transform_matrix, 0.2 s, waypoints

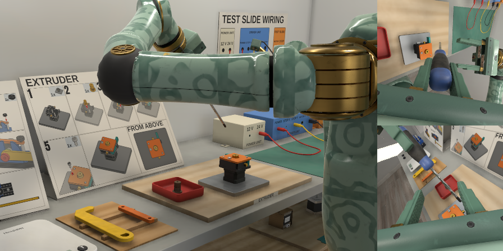R 511 -87 229, 26 85 -45, 87 -41 -27, 60. L 527 32 270, 1 -69 -72, -24 -70 67, 29. Base. Camera -304 951 450, 66 -71 -22, -73 -69 4
right matrix: 0.415 0.873 0.258 0.511 0.324 -0.407 0.854 -0.087 0.850 -0.270 -0.452 0.229; gripper: 0.060
left matrix: 0.970 -0.244 0.013 0.527 -0.167 -0.701 -0.694 0.032 0.178 0.670 -0.720 0.270; gripper: 0.029
base: 0.000 0.000 0.000

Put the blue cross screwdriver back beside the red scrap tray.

right matrix: 0.261 0.932 0.250 0.511 0.364 -0.335 0.869 -0.080 0.894 -0.136 -0.427 0.239
left matrix: 0.970 -0.244 0.013 0.527 -0.165 -0.695 -0.700 0.032 0.180 0.677 -0.714 0.269; gripper: 0.000
